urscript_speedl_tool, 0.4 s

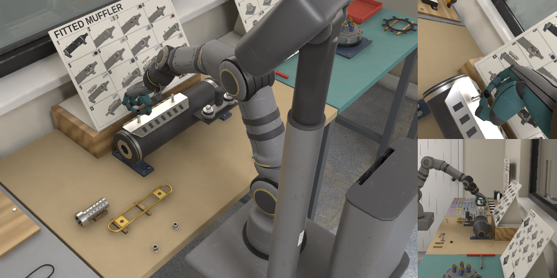R -192 854 1086, 0 100 0, -92 0 39, 6, tips 14 26 90, 15 52 91, 6 37 55. Base. Camera 1828, 0 66 75, 100 0 0

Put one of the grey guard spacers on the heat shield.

speedl(in_tool([0.002, 0.000, 0.017, 0.00, 0.00, 0.00]), a=5)
rq_move(248)
set_thumb([0.000, 0.000, 0.000])
set_index([0.000, 0.000, 0.000])
set_middle([0.000, 0.000, 0.000])
set_base([0.000, 0.000, 0.000])
